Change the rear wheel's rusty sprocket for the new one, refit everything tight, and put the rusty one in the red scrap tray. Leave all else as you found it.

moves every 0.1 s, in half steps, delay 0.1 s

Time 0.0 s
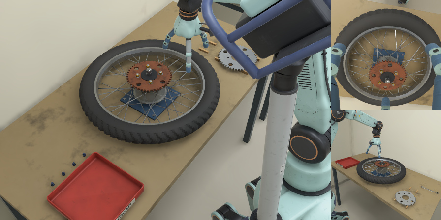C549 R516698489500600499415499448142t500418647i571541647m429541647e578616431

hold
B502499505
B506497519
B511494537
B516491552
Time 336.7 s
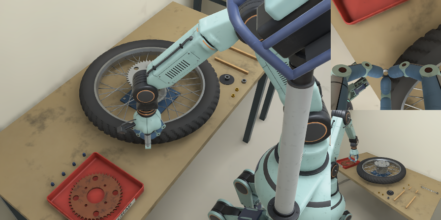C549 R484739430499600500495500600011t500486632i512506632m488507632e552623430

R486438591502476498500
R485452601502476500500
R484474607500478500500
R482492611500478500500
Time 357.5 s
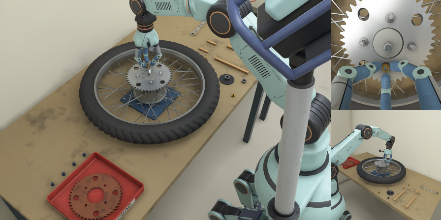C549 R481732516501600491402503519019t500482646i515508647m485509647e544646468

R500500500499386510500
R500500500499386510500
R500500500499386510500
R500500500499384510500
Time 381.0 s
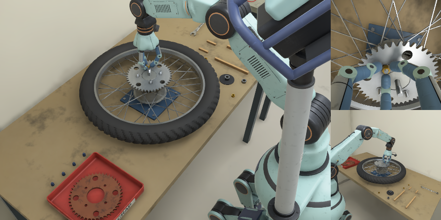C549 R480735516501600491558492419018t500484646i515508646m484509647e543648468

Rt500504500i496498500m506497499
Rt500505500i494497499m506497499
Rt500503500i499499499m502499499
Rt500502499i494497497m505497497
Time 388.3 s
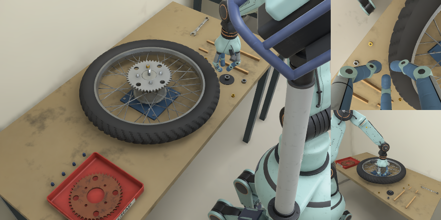C549 R556733507499600499407500536020t500483647i516509647m485509647e582614446

R538584497
R532572496502502500500
R526562495500508500500
R520550497500508500500
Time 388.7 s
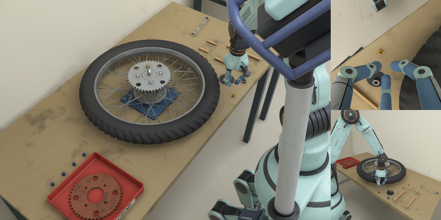C549 R565751506500600500403500522020t500483647i516509647m485509647e579618456

R514540498
R506530499
R502516500
hold
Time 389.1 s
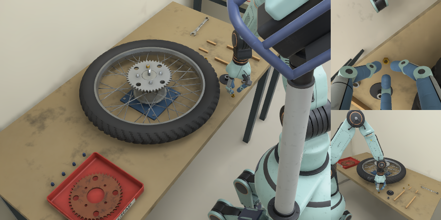C549 R568760506500600500403500526020t500483647i516509647m485509647e578622463

hold
hold
R500510500
R498522500
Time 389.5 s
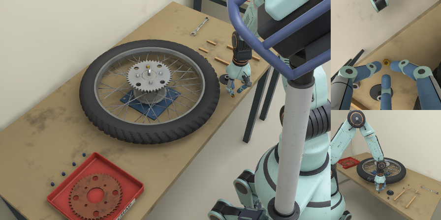C549 R569761506500600500403500526020t500483647i516509647m485509647e578623463

R498526500
R500526500
R500520500
R498514500
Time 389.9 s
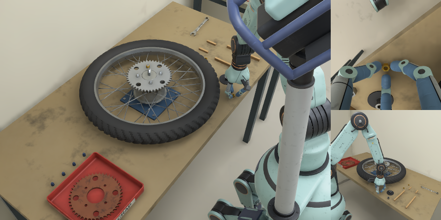C549 R568767506500600500403500526020t500483647i516509647m485509647e576626467

R498508500
Rt500499500
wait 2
Rt500505500i496498500m504497500
hold
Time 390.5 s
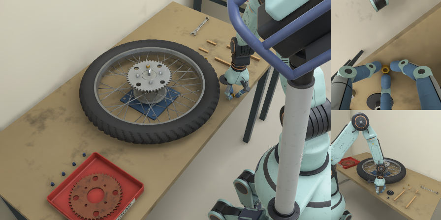C549 R568768506500600500403500526020t500482646i516508646m485509646e576627469

Ri496498500
Rt500505500i496498500m504498500
Rt500505500i496498500m504498500
Rt500501499i499500499m501499499
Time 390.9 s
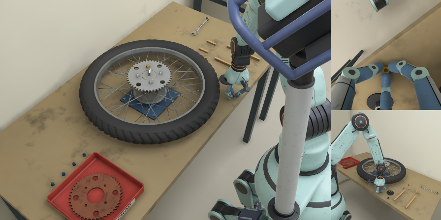C549 R568768506500600500403500526011t500487647i512507647m488507647e576627469

Rt500502498i496498497m504497497
hold
Ri496498498m504498498
hold
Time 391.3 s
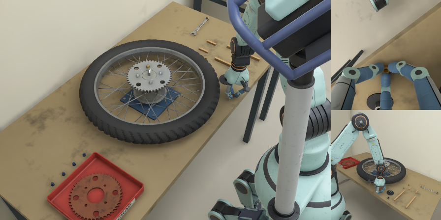C549 R568768506500600500403500526010t500487646i512506646m489506646e576627469

hold
R498478500500498500500
R494448499500494500500
R490422497500476500500
R486406498500458500500
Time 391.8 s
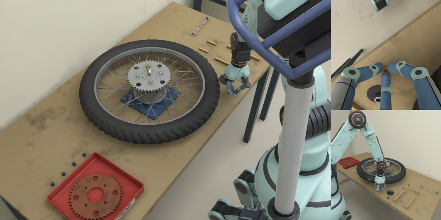C549 R567760505500600500402500521010t500487646i512506646m489506646e577624464

R482398498500448500500
R479396497500442498500
R471398496498436498500
R457406496498432500500
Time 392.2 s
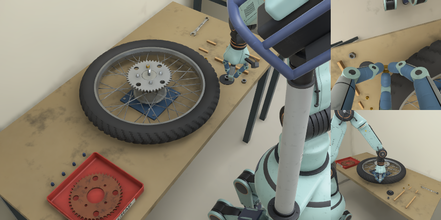C549 R563738505500600501402500480010t500487646i512506646m489506646e582614448

R430432491500426500500
R408462488500422500500
R394486488498418500500
R389498486498416500500
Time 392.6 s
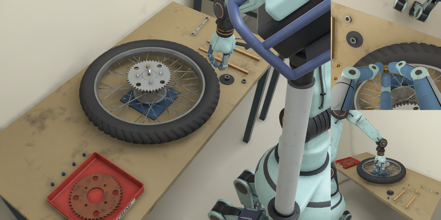C549 R546725502500600500429500430010t500487646i512506646m489506646e583612440

R391502486500420500500
R391504486500422500500
R391504486500422502500
R391504486498424502500
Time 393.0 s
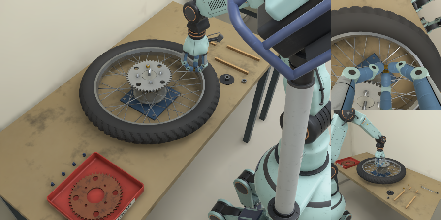C549 R523725499501600500483501402010t500487646i512506646m489506646e575616445

R393504486498426502500
R399504487500428502500
R412502489500432502500
R422502490500434500500
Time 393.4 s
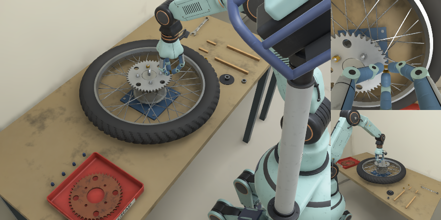C549 R500725496500600500538500408010t500487646i512506646m489506646e563622450

R436504492500444500500
R447504493500456502500
R461504495500472502500
R473506497500488502500
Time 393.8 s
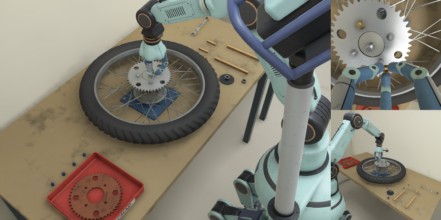C549 R486726494500600500571500429010t500487646i512506646m489506646e554628452

R486506498
hold
hold
hold
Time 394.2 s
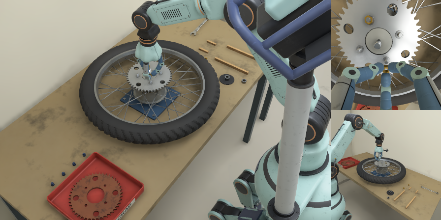C549 R484727493500600500573500431010t500487646i512506646m489506646e552629452

hold
R500512500
R502522500
R502522500
R500516500
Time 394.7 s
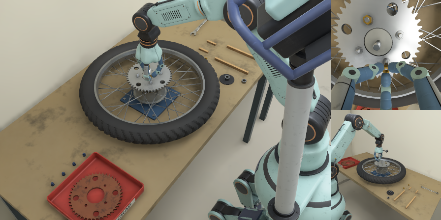C549 R484729494500600500573501431010t500487646i512506646m489506646e552630452

R500510500
R500508500
R500506500
R500506500
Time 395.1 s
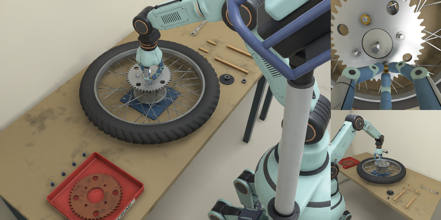C549 R484732494500600500572501431010t500487646i512506646m489506646e551631453

Rt500503499i497498499
hold
hold
R500504500504500499500
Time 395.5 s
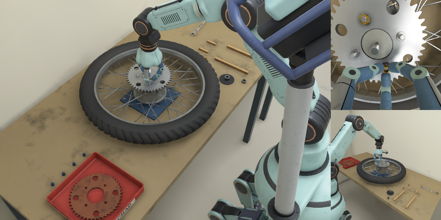C549 R484733494500600500572500431010t500488646i512506646m489506646e551631453

R500506498510500501500
R500506498512500502500
R500506498510500503500
R500506500506500501500
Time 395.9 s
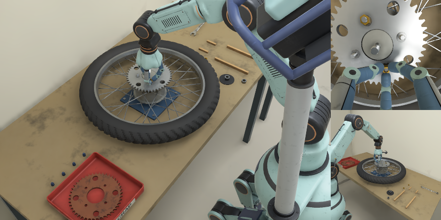C549 R484734493499600506572505431010t500488646i512506646m489507646e551630452

hold
R500504500502500500500
hold
hold
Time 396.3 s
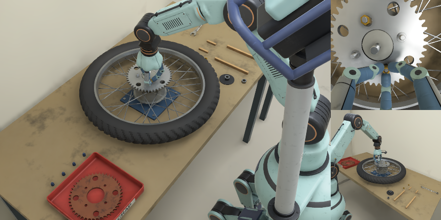C549 R484734493498600510572508431009t500488646i512506646m489506646e551629451

R500504500499546504500t500504498i495497497m505497497
R500504500497592508500t500506497i491495496m508495496
R500504500497608510500t500507497i491496495m508494496
R500502502499612510500i490496495
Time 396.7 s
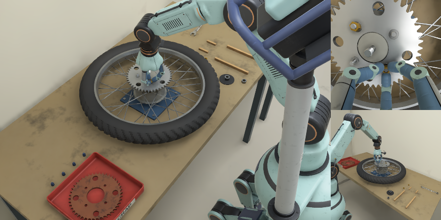C549 R484734493498600510546509412009t500488646i512505646m490506646e551629451

R500502500500612512500
R500504500498610512500
R500504500498612512500
R500504500497612510500
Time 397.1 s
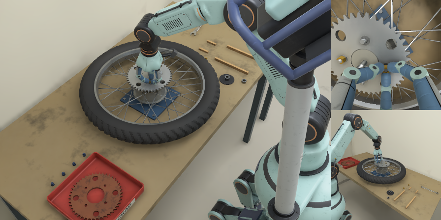C549 R484734493498599510465509407008t500488646i511505646m490506646e551629451

R500502500497610510500
R500504500498612512500i492497496m508494495
R500504500498612512500
R500502500498612512500
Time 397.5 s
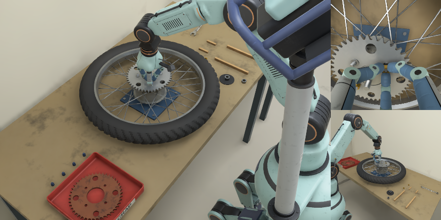C549 R484734493498600510407502464008t500488646i511505646m489506646e551629451

R500502500497612510500
R500504500497612510500
R500504500500612512500
R500502500500612512500
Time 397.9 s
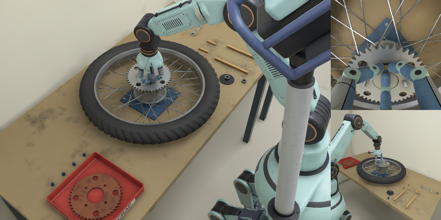C549 R484734493499600509411495545008t500488646i511506646m489506646e551629451

R500502500498612512500
R500504500498612512500
R500504500498610512500
R500502500497610510500
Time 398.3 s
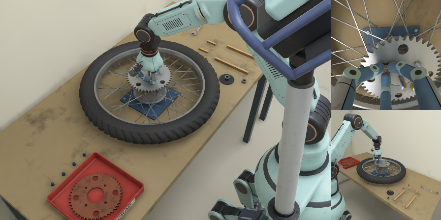C549 R484734493498600510475490596008t500488646i511506646m489506646e551629451

R500502500497612510500
R500504500500610512500
R500502500500612512500
R500502500497610510500
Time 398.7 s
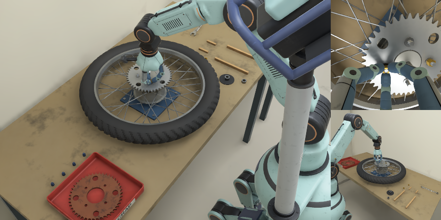C549 R484734493498600510555493583008t500488646i511506646m490506646e551629451

R500504500497610510500
R500502500499604510500
R500502500499564506500
R500502500500524502500
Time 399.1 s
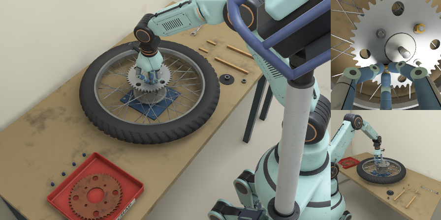C549 R484734493499600510598500518008t500488646i511506646m490506646e551629451

hold
hold
Rt500505497i493497497m506496497
R500500500t500502499i498499499m502499499
R500490500t500499500i501501500m499501500
